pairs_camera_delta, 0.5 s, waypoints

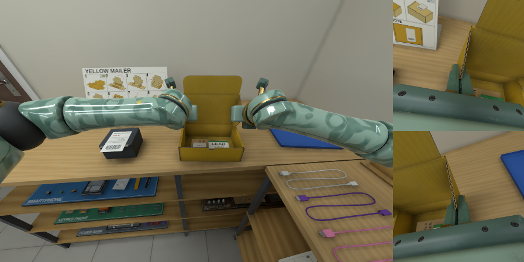R 163 -58 499, 0 -7 100, 100 1 0, 2. L -52 -61 501, 2 -7 100, 100 1 -2, 2. Base. Head 0 37. Camera 411, 0 -80 -60

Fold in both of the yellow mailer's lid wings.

R: position x=-3 y=+22 z=-2 rotation rx=+12.7 ry=+1.8 rz=+2.1 grip=-2 | L: position x=+2 y=+23 z=-2 rotation rx=+12.7 ry=-1.7 rz=-2.1 grip=-2 | base forward=+0 left=+0 turn_left=+0.0
